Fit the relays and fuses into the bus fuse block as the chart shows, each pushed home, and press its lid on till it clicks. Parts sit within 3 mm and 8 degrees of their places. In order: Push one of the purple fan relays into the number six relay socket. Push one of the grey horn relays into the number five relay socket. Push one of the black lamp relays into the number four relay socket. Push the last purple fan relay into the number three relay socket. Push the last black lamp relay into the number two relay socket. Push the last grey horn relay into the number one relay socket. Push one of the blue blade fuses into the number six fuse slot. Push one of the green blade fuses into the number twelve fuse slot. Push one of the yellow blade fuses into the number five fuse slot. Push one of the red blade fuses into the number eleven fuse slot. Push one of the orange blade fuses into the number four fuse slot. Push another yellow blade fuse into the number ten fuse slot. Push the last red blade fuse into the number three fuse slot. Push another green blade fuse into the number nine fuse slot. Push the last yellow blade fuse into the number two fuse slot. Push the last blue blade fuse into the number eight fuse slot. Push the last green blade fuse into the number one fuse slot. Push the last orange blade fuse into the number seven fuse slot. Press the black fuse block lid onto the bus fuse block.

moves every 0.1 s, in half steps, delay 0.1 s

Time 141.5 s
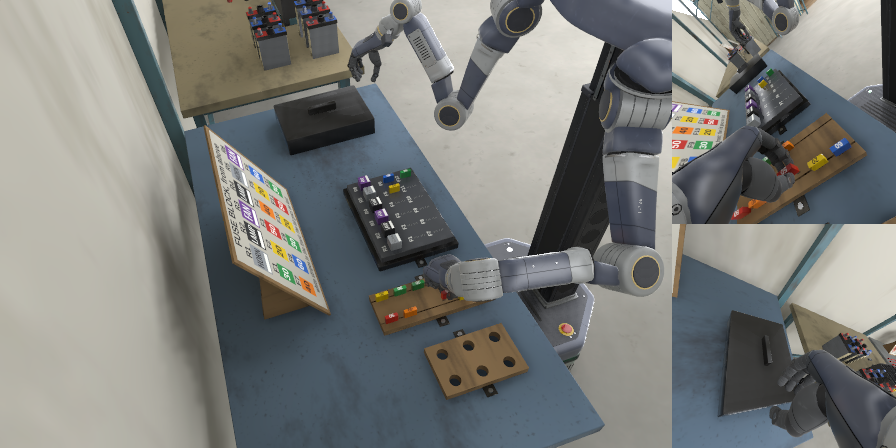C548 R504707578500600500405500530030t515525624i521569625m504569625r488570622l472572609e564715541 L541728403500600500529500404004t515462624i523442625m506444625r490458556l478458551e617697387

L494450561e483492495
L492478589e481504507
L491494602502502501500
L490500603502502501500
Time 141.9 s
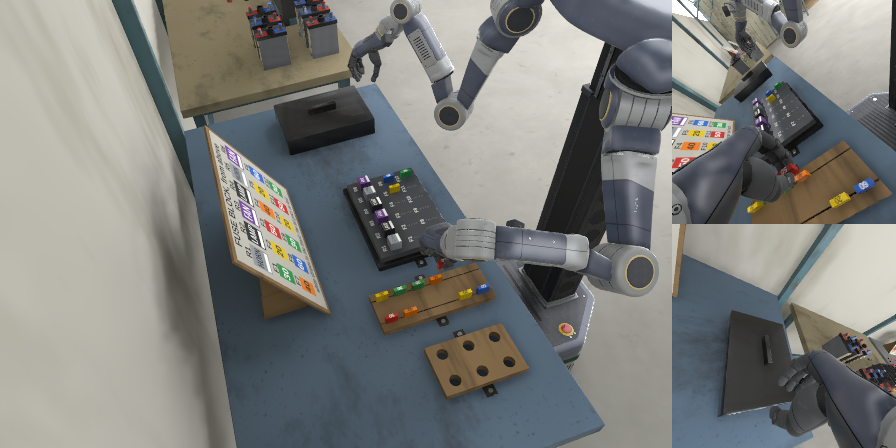C548 R504707578500600500405500530030t515525624i521569625m504569625r488570622l472572609e564715541 L539721420500600500528500404004t515462624i523442625m506444625r490458556l478458551e613698388

L491500602
L491502602
L490502603e465506519
L491500602502502501500
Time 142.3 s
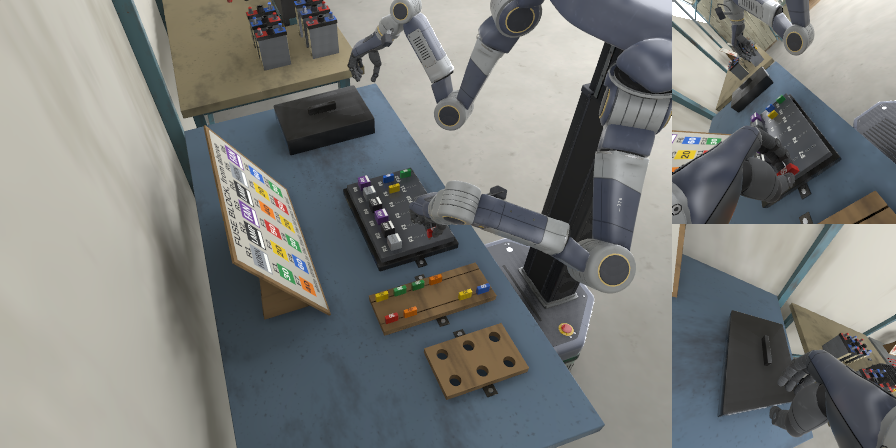C548 R504707578500600500405500530030t515525624i521569625m504569625r488570622l472572609e564715541 L536721443500600500528500404004t515462624i523442625m506444625r490458556l478458551e606700393

L491500602
L491502602
L493502602
L493502602e450494529
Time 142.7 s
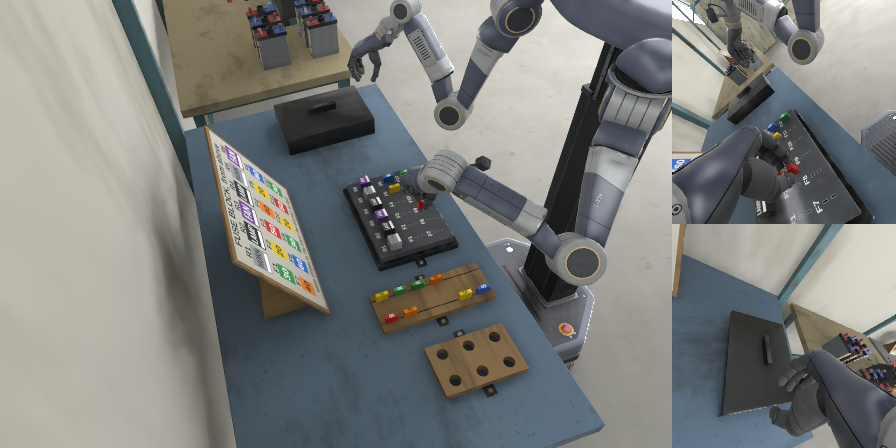C548 R504707578500600500405500530030t515525624i521569625m504569625r488570622l472572609e564715541 L534721465500600501527501404004t515462624i523442625m506444625r490458556l478458551e595701399

L491502602e445490532
L490508597502502501500e449494537
L491520593e458498542
L494534569501500502500e477506535
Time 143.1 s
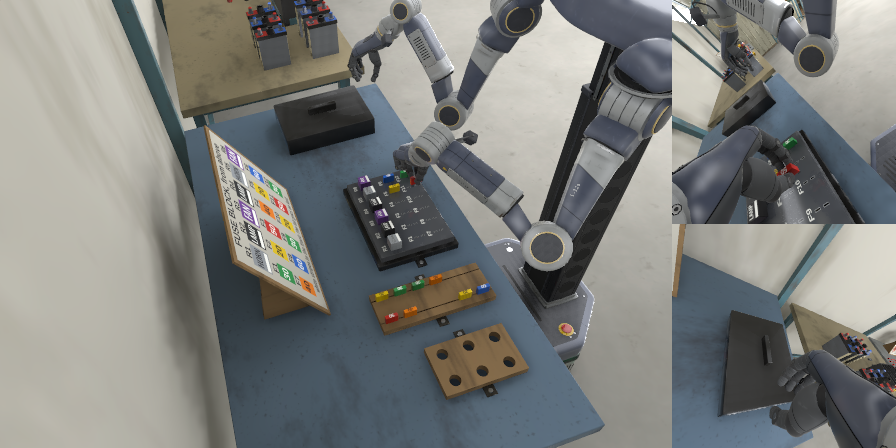C548 R504707578500600500405500530030t515525624i521569625m504569625r488570622l472572609e564715541 L531723487500600501526501403004t515462624i523442625m506444625r490458556l478458551e583699407

L498544535e503514520
L502538509e512514508
L502518501t501480492i499509497m499511495r500499500
hold
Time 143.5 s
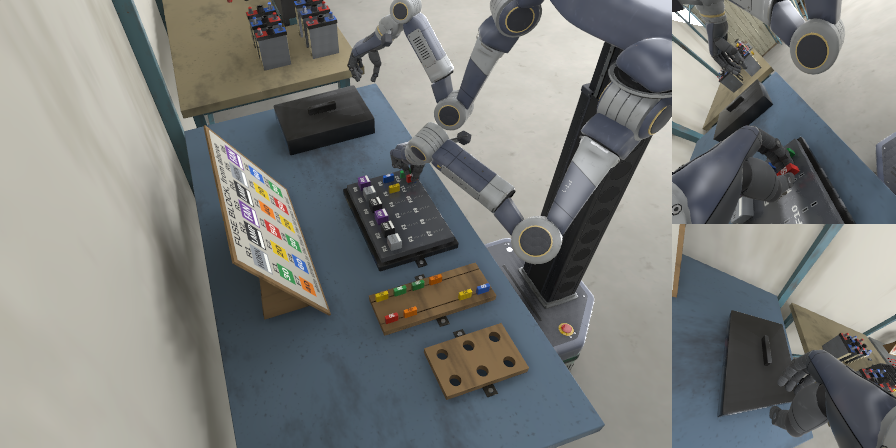C548 R504707578500600500405500530030t515525624i521569625m504569625r488570622l472572609e564715541 L531729492499600502526502404004t515462624i523442625m506444625r490458556l478458551e584701410

L501502498
hold
L502504499
L502506499500502500500
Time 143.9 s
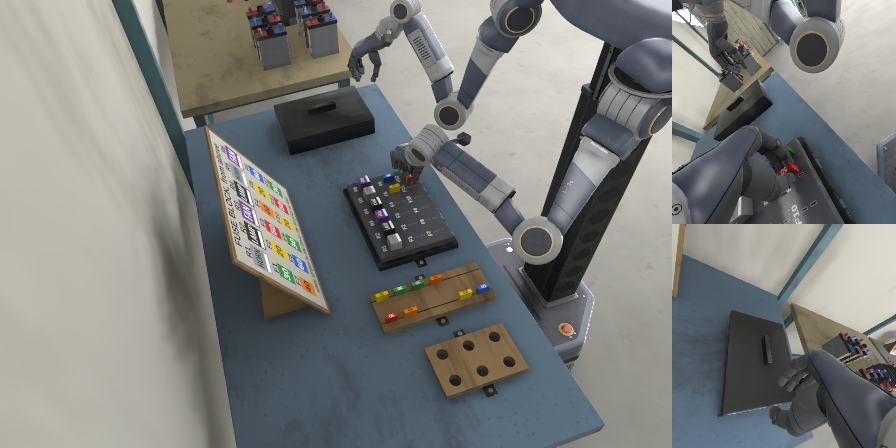C548 R504707578500600500405500530030t515525624i521569625m504569625r488570622l472572609e564715541 L530730491499600502526502404004t515462624i524442625m505444625r490457556l478458551e584701410

L501510498
L500510500
L502510501
L502512501
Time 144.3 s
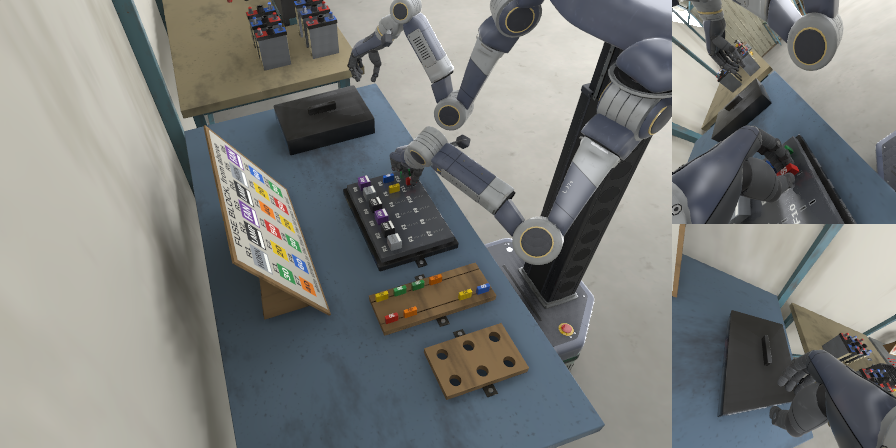C548 R504707578500600500405500530030t515525624i521569625m504569625r488570622l472572609e564715541 L530731491499600502525502403004t514462624i524443625m505444625r490457556l478458551e584701410

L502512499
hold
hold
hold
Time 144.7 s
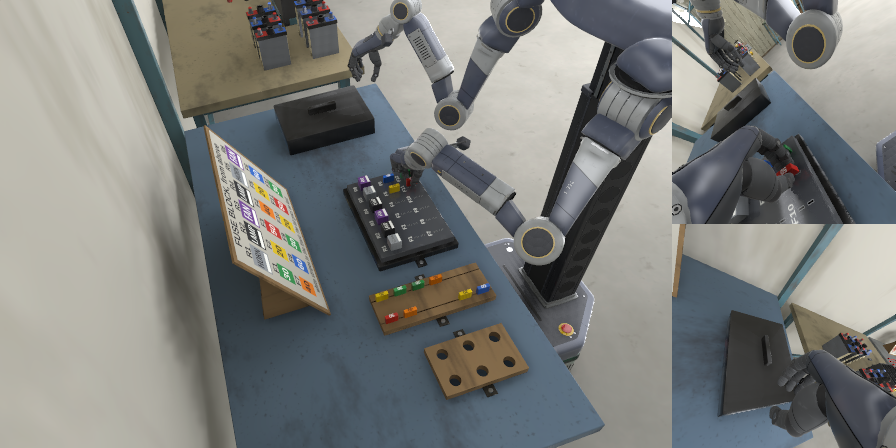C548 R504707578500600500405500530030t515525624i521569625m504569625r488570622l472572609e564715541 L530732491499600502525502403004t514462624i524443625m505444625r490457556l478458551e585702410

L502514501
L502522501
L502526499
L502528499
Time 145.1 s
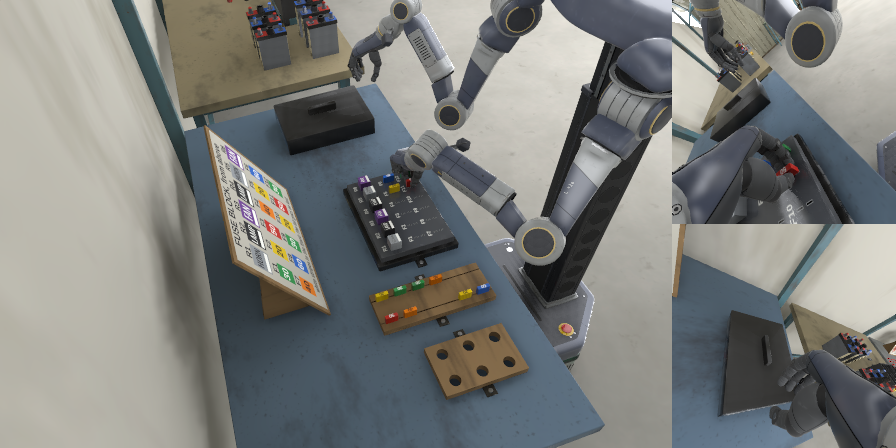C548 R505706578500600500405500530030t515525624i521569625m504569625r488570622l472572609e564715541 L530734491499600502526502403003t514462624i524443625m505444625r490457556l478458551e586703410

hold
Lt503479492
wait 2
L502510501t501489497i499504499m500505498
L502504501t499500500i500501500m500501500
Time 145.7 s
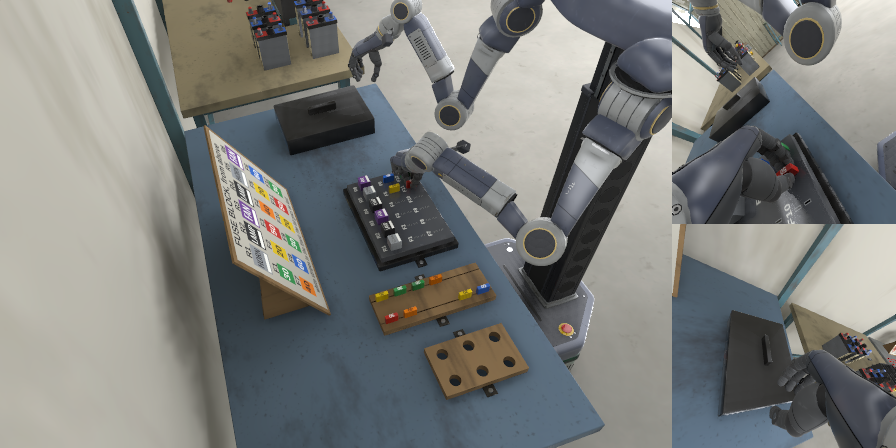C548 R504707578500600500405500530030t515525624i521569625m504569625r488570622l472572609e564715541 L530734491499600502526502403004t514462624i524443625m505444625r490457556l478458551e586703410

L502500501t500501500i500499500m500499500
L502494501t500502500i500497500m500497500
L502472499t500503500i500496500m500496500
L502452492i500496500m500496500
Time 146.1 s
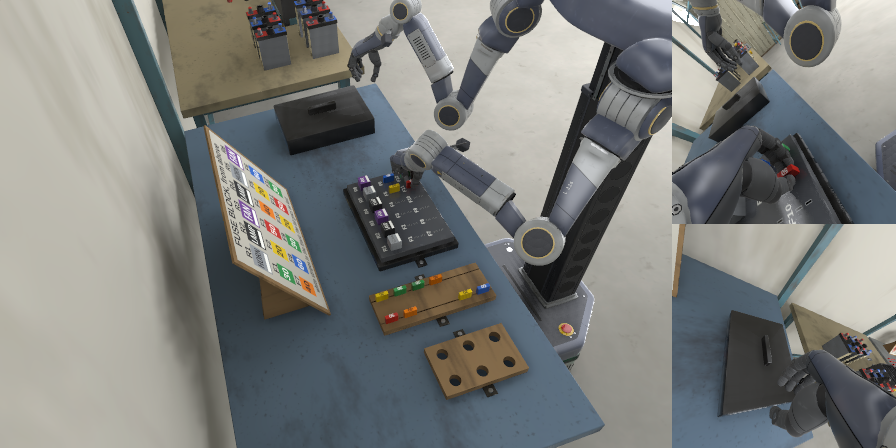C548 R504707578500600500405500530030t515525624i521569625m504569625r488570622l472572609e564715541 L530731491499600502526502403010t514465625i524440625m505441625r490457556l478458551e585702410

L505456462t500503500i500499500r500501501l500501501
L506468429t501503500i500499500r500503503e524494461
L508484411m501499500r500502506l501502505e540498456
L508496402500498500500l501501503e549504460
